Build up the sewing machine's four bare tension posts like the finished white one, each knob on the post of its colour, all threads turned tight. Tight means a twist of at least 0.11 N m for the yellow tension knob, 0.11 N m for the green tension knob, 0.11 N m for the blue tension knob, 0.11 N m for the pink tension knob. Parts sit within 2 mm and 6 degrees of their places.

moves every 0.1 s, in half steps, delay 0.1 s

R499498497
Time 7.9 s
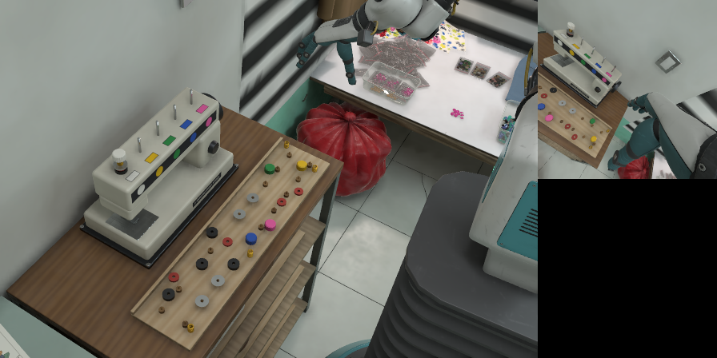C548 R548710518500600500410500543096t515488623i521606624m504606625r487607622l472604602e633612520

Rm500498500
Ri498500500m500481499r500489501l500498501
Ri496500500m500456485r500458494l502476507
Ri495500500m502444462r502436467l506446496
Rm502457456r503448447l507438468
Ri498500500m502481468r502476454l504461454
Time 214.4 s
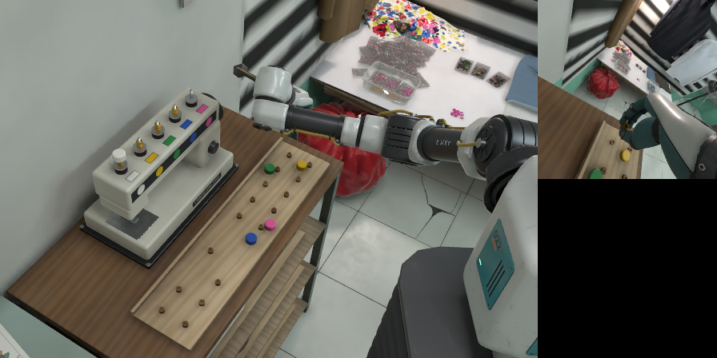C548 R532768540500600501558499582004t515537624i524556625m506557625r490542557l478542551e589721479

R472424472500468500500r499502499
R470428471500454500500
R467428469500446500500
R461430466498442499500
R458434464498440499500
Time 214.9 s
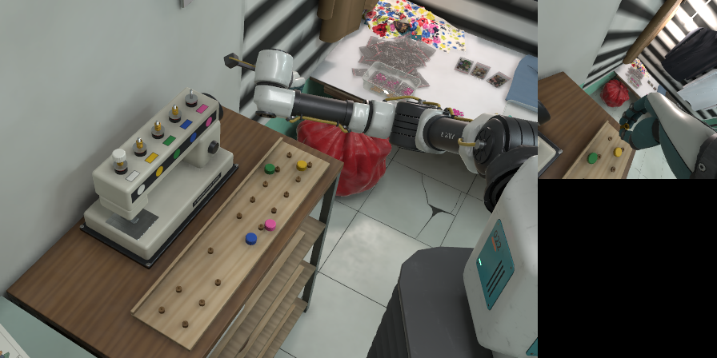C548 R524751534501600501530499595004t515537624i524556625m506557625r490543556l478542551e593717484

R453436464499440502500
R451440465499440502500
R445444467500440500500
R441448467500440500500
R435452468500442500500
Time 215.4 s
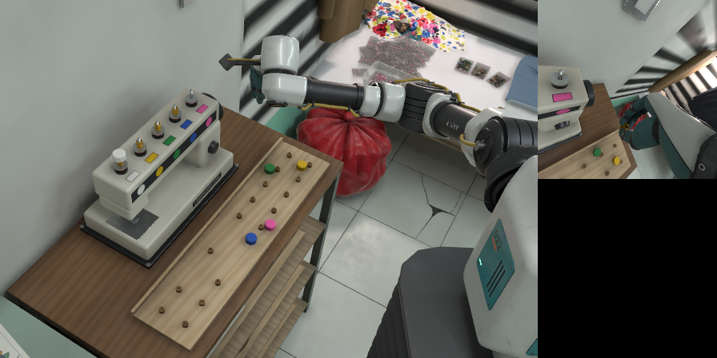C548 R512737526501600501480499598004t515537624i524556625m506557625r490543556l478542551e596709490

R433456472500442500500
R428464478500442500500
R425468483499442502500
R422476489499442502500
R420484497500442500500
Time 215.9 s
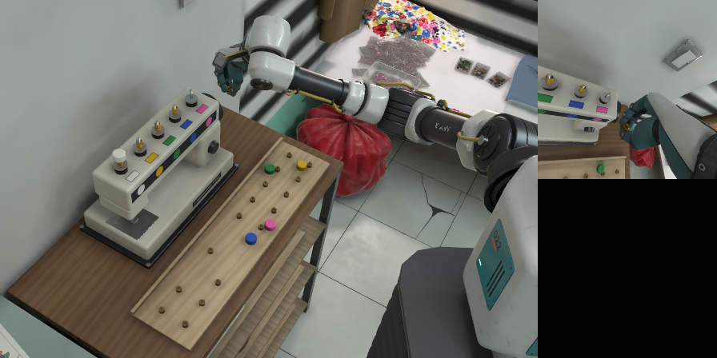C548 R495729521500600500437500578004t515537624i524556625m506557625r490543556l478542551e586711486

R423494505500446500500
R430498513502456501500
R444502516502472501500
R458504516
R474506511
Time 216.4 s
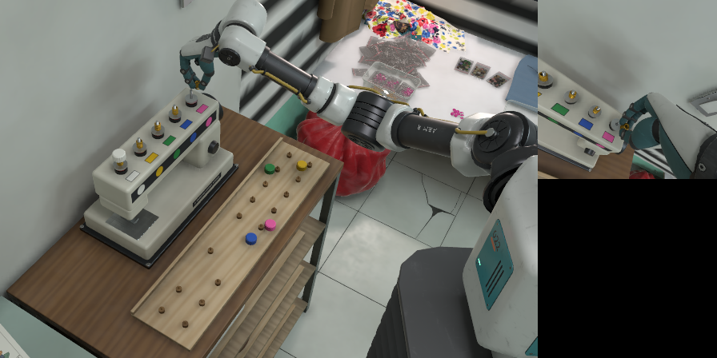C548 R479728523501600500414501551004t515537624i524556625m506557625r490543556l478542551e568709479

R487504507
R497502501
R503500499
hold
hold
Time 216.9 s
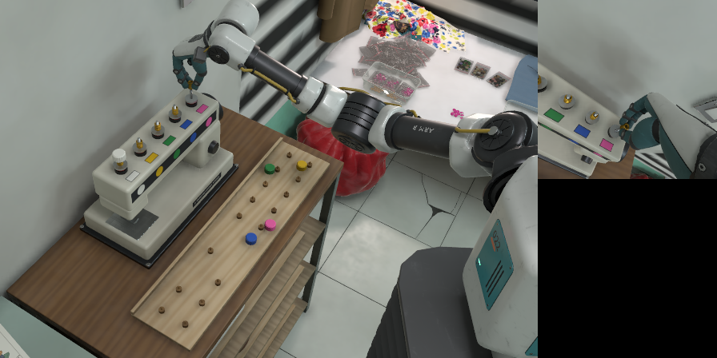C548 R476730525501600500414500551004t515537624i524556625m506557625r490543556l478542551e563708476

hold
R502498496
R502500496t501509497i499496499m500494497
R504502497499500502500
R504502497
R503500499
R502500496
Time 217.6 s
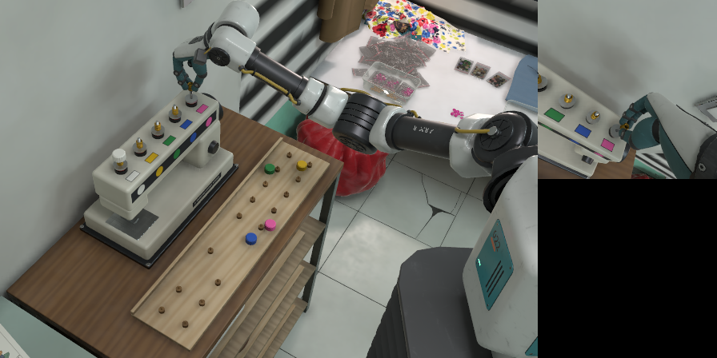C548 R476731525500600500414500551004t516537624i524557625m506557625r490543556l478542551e564709476

R502500496
hold
R503500499
R503502499
R504504497
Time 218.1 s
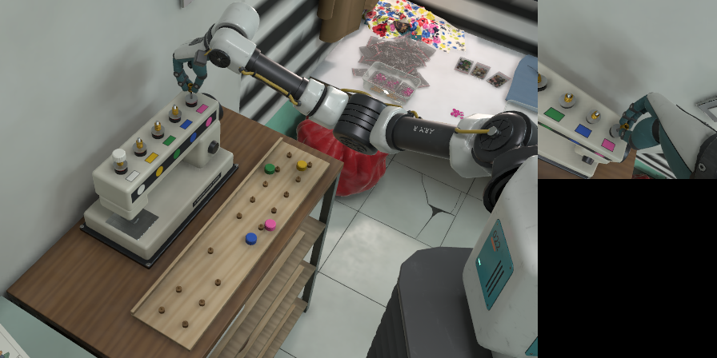C548 R476732525500600500414500551004t516537624i524557625m506557625r490543556l478542551e564709476

R502506496
R502508496
R502508496
R504508497
R504510497
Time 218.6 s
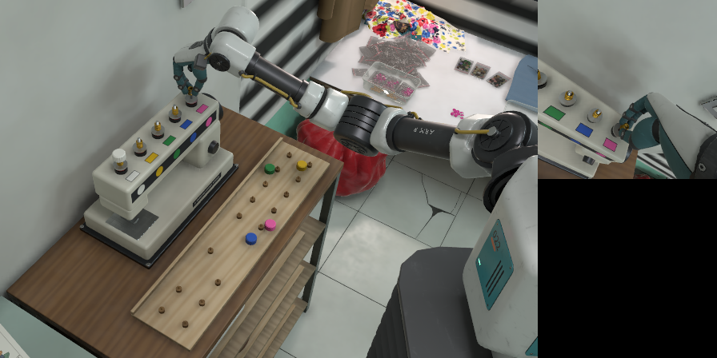C548 R476734525500600500414500551004t516537624i524557625m506557625r490543556l478542551e564710475

R504510497
R502506496
R501502498
R501500498
hold
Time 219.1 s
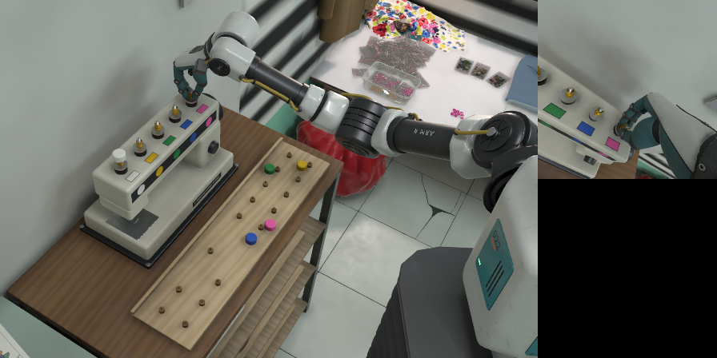C548 R476737525500600500414500551004t516537624i524557625m506557625r490543556l478542551e565711475

R504498497
hold
hold
hold
R501496498
hold
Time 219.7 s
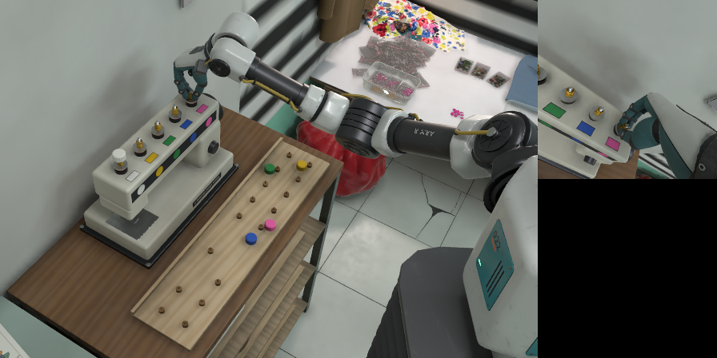C548 R476738525500600500414500551004t516537624i524557625m506557625r490543556l478542551e565711475

R502496496
hold
hold
hold
hold
Rt500508498
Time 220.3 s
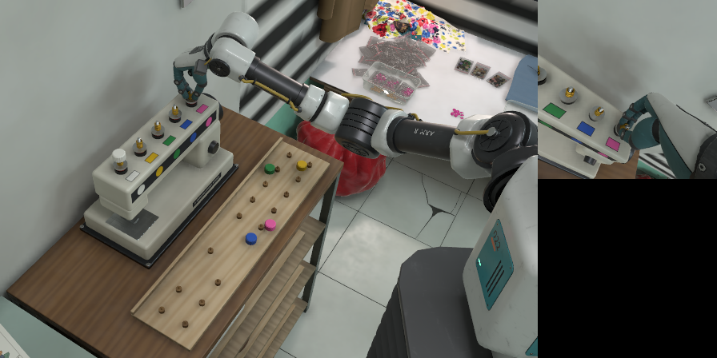C548 R476737525500600500414500551004t516537624i524556625m506557625r490543556l478542551e565711475

Rt500506498i500497499m499496498
Rt500502500i500499500m500499500
Rt500499500i500501500m500501500
Rt500497500i500504500m501504500
Rt500495500i500505500m500505500
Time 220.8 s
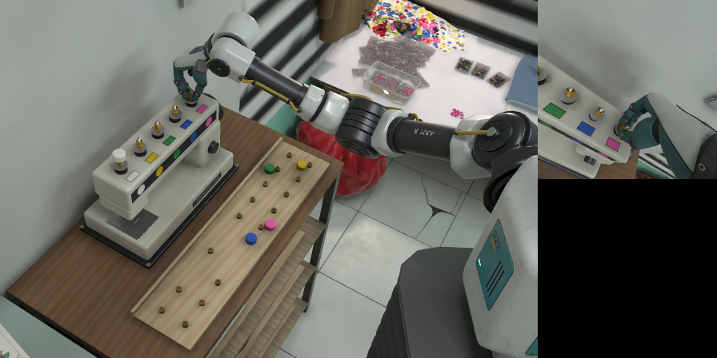C548 R476737525500600500414500551007t515536625i524557626m506558625r490543556l478542551e565711475

Rt500494500i500507500m500506500r500498504l501498503
Rt500496500i500504500m500504500r500499503l501497504
Rm500502500r500498507l500499504
R504492497r500500504l501498503
R504478497l501498503
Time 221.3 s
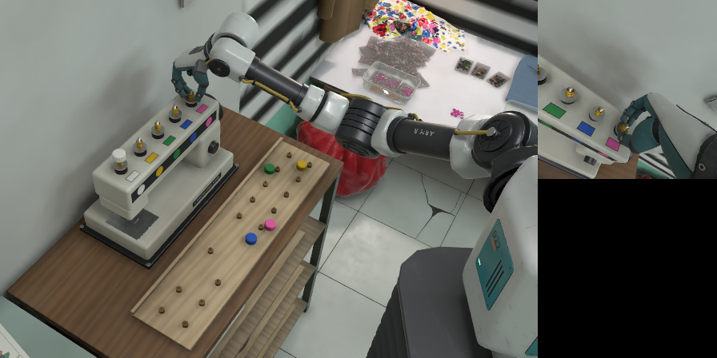C548 R476738525500600500414500551019t515530624i524564625m506564625r490541561l478540555e565711475

R504462497r500500502l501499503
R506442497r500500502
R511436492r500500502
R517444489r500500502l500500501
R521460486l500500501
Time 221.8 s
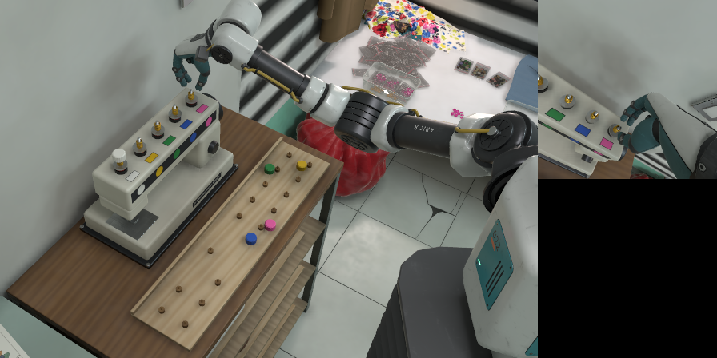C548 R477728524500600500414500551019t515530624i524564625m506564625r490541564l479539558e564708477

R516480490r500499501l500500501
hold
hold
R502496496
hold
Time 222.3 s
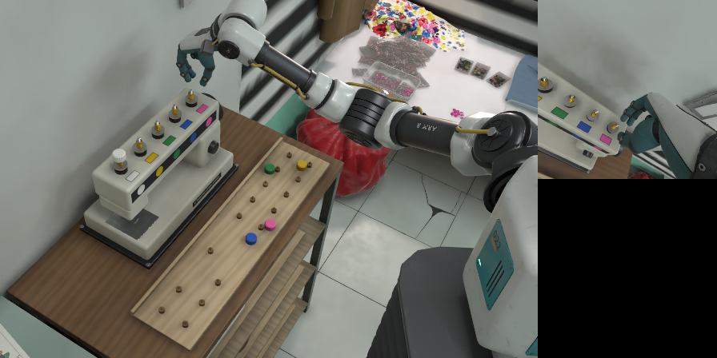C548 R479724523500600500414500551019t515530624i524564625m506564625r490540566l478539559e566708479

Rt500499500i500502500m500499500
Rt499490502i499512503m499493496
Rt499475502i498526502m499480476
R502496496t500464500i495533500m499482462
Rt501469497i493530495m501490460
Rt501479496m501497475
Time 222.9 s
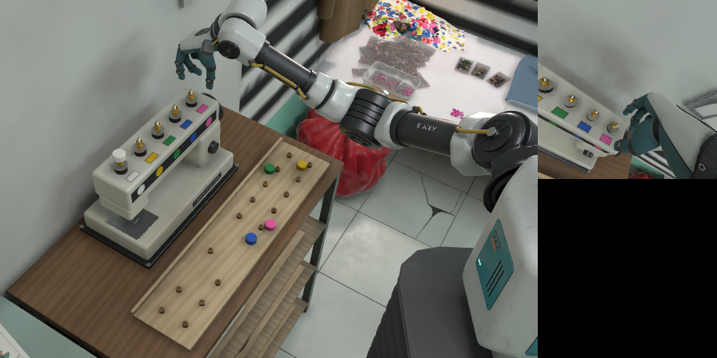C548 R479724523500600500414500551043t514508627i522588628m505545602r490540566l478539559e567708479

Ri496507497
Rt500496499m500499494
Rm500501496
hold
hold
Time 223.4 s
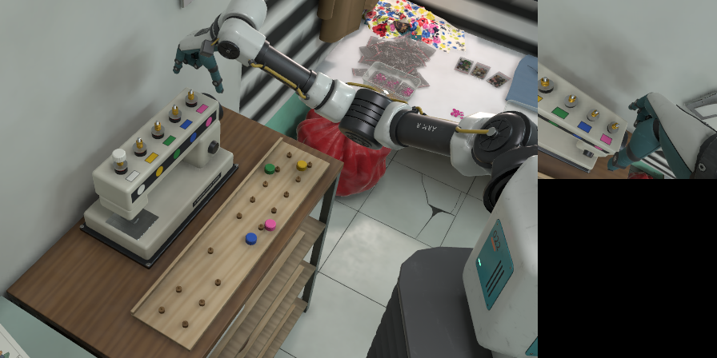C548 R479724523500600500414500551069t515488623i516601625m506543575r490540566l478539559e567708479

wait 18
R517502498t500506501i500498500
R532510499t500517501i500489500
R554520501501502498500
R565528500500506500500t500513500
R576540501500520500500t500513500i500492499
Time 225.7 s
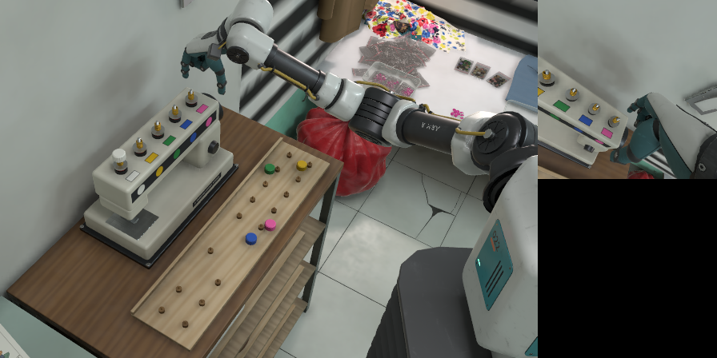C548 R485728523500600500414500552049t515503624i516590626m506544574r490540566l478539559e579709485

R581552500500534500500t499514500i499488500
R581560500498542499500t500513500i500488500
R579566500498546499500t500510500i500488500
R575568503500546500500t500505500i500492500
R574572505500546500500t500501500i500496500m500500499
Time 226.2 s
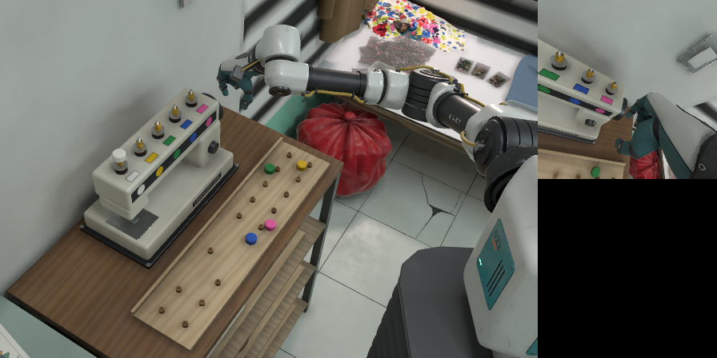C548 R504741524500600500433500574024t515520624i515575625m506544574r490540566l478539559e602701495

R574572505500546500500t500501500i500496500m500500501
R573572507500546500500t500503500i500496500m500500501
R574570505500548500500t500499500i500499500m500500501
R577570504498546499500t500505499i500495499m500500499
R580566501498546499500t500502500i500499500m500500499
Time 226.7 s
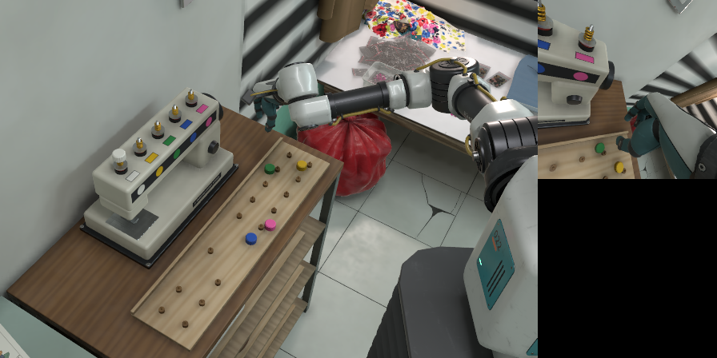C548 R521759526500600500465500594020t515522624i515570625m506544575r490540566l478539559e612700496

R580562501500546500500t500504499i500496499
R579562500500546500500t501507499i501493499m500500497r500500497l501501498
R577564500501544498500t500499500i500501500m500500501r500500501l501500500
R562562498501536498500t500502500i500498500m500500501r501500500
R546562499501528498500t499496501i499504501r500500502l500500501
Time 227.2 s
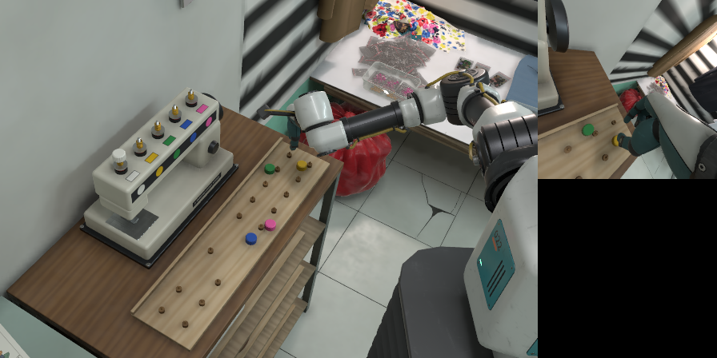C548 R538774527500600500498500600011t516528623i516564625m506543572r490540564l479539558e618704493

R524550497500516500500t500498501
R513540498
R504526497
R501516498
hold
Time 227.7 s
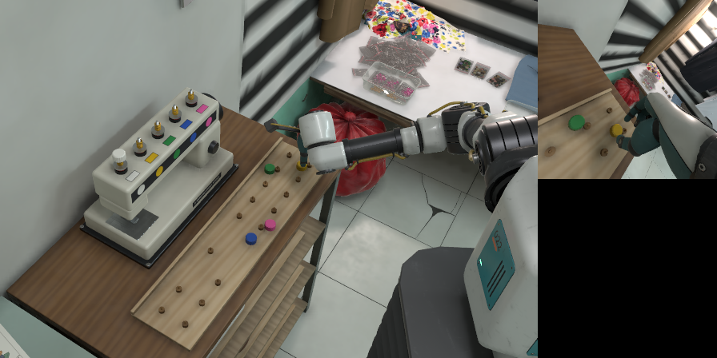C548 R545786526500600500512500599016t515525625i515568625m506543574r490540566l479539559e619718484

hold
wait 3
R496498500
hold
hold
hold
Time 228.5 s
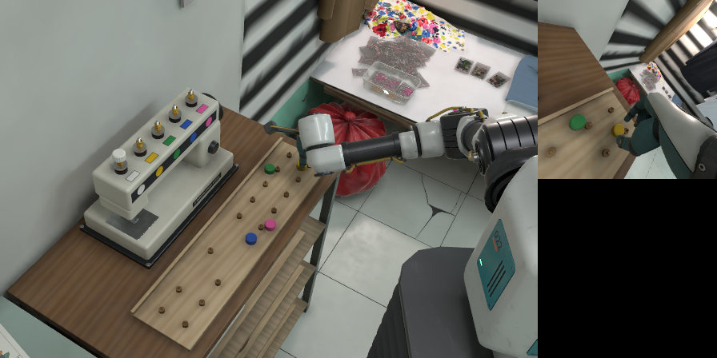C548 R544787527500600500511500599016t515525625i515568625m506543574r490540566l479539559e619719484

hold
R499504497
R499512497
R499520497
R499520497
R499514497
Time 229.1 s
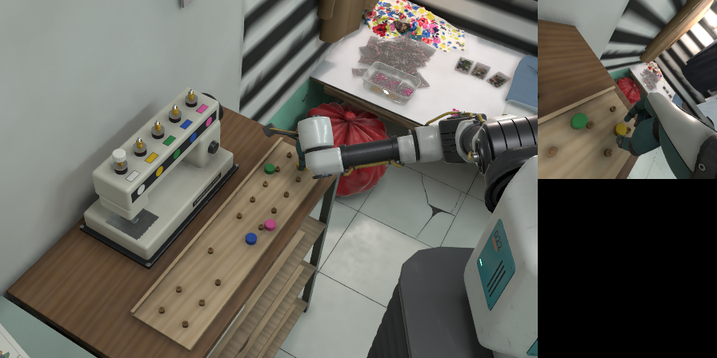C548 R544789527500600500511500599016t515525625i515568625m506543574r490540566l479539559e618721482

R500506500t500506500i500495500
R500502500
Rt500506500i500495500
R499500497t500503499i500496499
Rt501509497i501490497m500500498r500500498l500500499
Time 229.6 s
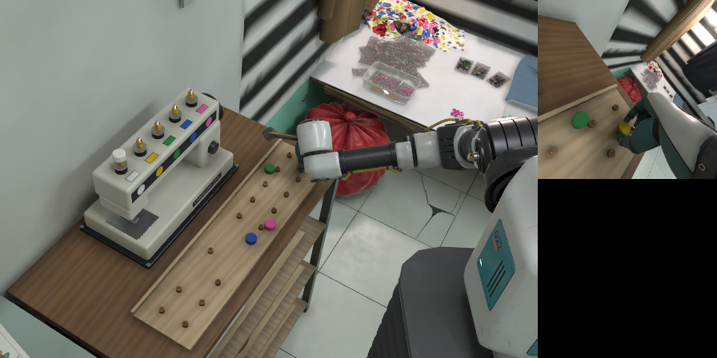C548 R544792527500600500511500599012t515528625i515566626m506543574r490540566l479539559e618724480

R501502498t501516495i502484495m500500497r500500497l501500497
R501500498t502518494i503483494m500500497
Rm500500497r500500497
Rm500500497r500500497l501500498
Rt501517495m500500497l500500498
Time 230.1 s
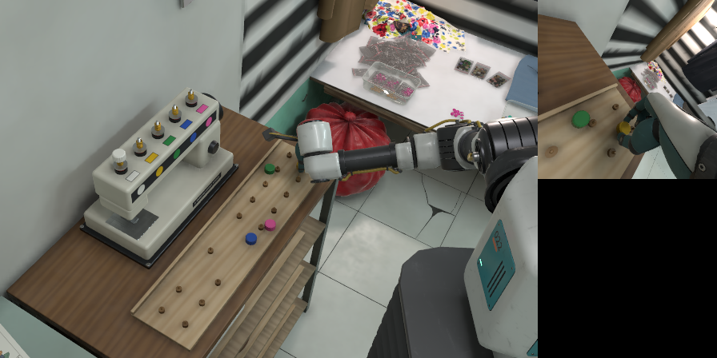C548 R544792527500600500511500599010t515529624i516564625m506544571r490540563l479539557e618724479

R499492497m500500497r500500497l500500498
R499484497i502484495m500500497l500500498
R497470496
R496456495t503517495m500500497r500501497l500501498
R491440491
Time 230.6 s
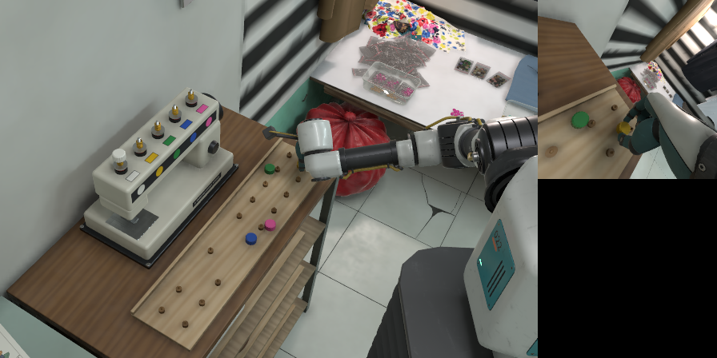C548 R544790526500600500511500599010t514529624i516564625m506544566r490540559l479539554e618722481

R487426486
R479418480m500501498r500501499l500501499
R470416475
R462418469
R458420464r499501499l500501499
